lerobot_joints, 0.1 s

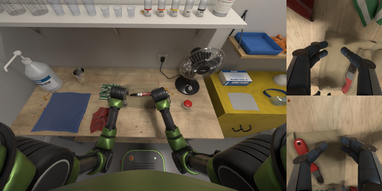R joints -21 1 115 -16 -79 -157, 492 -93 942, -1 0 -100, -100 7 1, 29, tips 0 -24 146, 12 22 147, -12 23 146. L joints -13 0 115 -10 -76 -166, 509 142 939, 1 0 -100, 100 3 1, 30, tips 0 24 145, 12 -23 147, -12 -22 146. Torso joints 686. Base. Head 0 58. Camera 102 0 1677, 53 0 -85, 0 -100 0
{"right_j1.pos": -21.4, "right_j2.pos": 0.5, "right_j3.pos": 115.0, "right_j4.pos": -16.3, "right_j5.pos": -79.2, "right_j6.pos": -156.6, "right_grip.pos": 23, "right_thumb_x.pos": 0.0, "right_thumb_y.pos": -23.7, "right_thumb_z.pos": 145.6, "right_index_x.pos": 11.5, "right_index_y.pos": 22.4, "right_index_z.pos": 146.6, "right_middle_x.pos": -11.5, "right_middle_y.pos": 22.7, "right_middle_z.pos": 146.4, "left_j1.pos": -12.8, "left_j2.pos": 0.0, "left_j3.pos": 114.9, "left_j4.pos": -9.7, "left_j5.pos": -75.7, "left_j6.pos": -166.2, "left_grip.pos": 23, "left_thumb_x.pos": 0.0, "left_thumb_y.pos": 24.0, "left_thumb_z.pos": 145.3, "left_index_x.pos": 11.5, "left_index_y.pos": -22.9, "left_index_z.pos": 146.8, "left_middle_x.pos": -11.5, "left_middle_y.pos": -22.4, "left_middle_z.pos": 146.1, "t1.pos": 685.9, "forward.pos": 0.0, "left.pos": 0.0, "turn_left.pos": 0.0, "pan.pos": 0.0, "tilt.pos": 58.0}

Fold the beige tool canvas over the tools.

{"right_j1.pos": -21.3, "right_j2.pos": 0.3, "right_j3.pos": 115.6, "right_j4.pos": -16.7, "right_j5.pos": -79.2, "right_j6.pos": -156.3, "right_grip.pos": 23, "right_thumb_x.pos": 0.0, "right_thumb_y.pos": -24.0, "right_thumb_z.pos": 145.7, "right_index_x.pos": 11.5, "right_index_y.pos": 22.5, "right_index_z.pos": 146.3, "right_middle_x.pos": -11.5, "right_middle_y.pos": 23.0, "right_middle_z.pos": 146.5, "left_j1.pos": -13.2, "left_j2.pos": 0.3, "left_j3.pos": 115.1, "left_j4.pos": -9.7, "left_j5.pos": -75.7, "left_j6.pos": -166.4, "left_grip.pos": 40, "left_thumb_x.pos": 0.0, "left_thumb_y.pos": 37.0, "left_thumb_z.pos": 145.3, "left_index_x.pos": 11.5, "left_index_y.pos": -35.9, "left_index_z.pos": 146.8, "left_middle_x.pos": -11.5, "left_middle_y.pos": -35.4, "left_middle_z.pos": 146.1, "t1.pos": 686.0, "forward.pos": 0.0, "left.pos": -0.1, "turn_left.pos": 0.0, "pan.pos": 0.0, "tilt.pos": 58.0}
